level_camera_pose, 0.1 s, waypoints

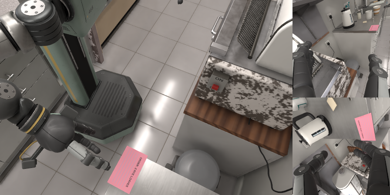R -108 516 130, 69 68 -27, -43 67 60, 61, tips 0 -42 145, 23 37 146, 0 37 146, -23 100 132. L 193 488 686, 18 25 -95, -93 37 -8, 126, tips 0 76 145, 23 -74 147, 0 -74 147, -23 -74 147. Camera 1628, 1 88 48, 100 -1 0
R473629282569568473457567560061t500500500i500500500m500500500r500500500 L548622421518525405407537492126t500500500i500500500m500500500r500500500

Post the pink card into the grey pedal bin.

R474634283566571477492538592057t500504499i500499500m500499500r500503497
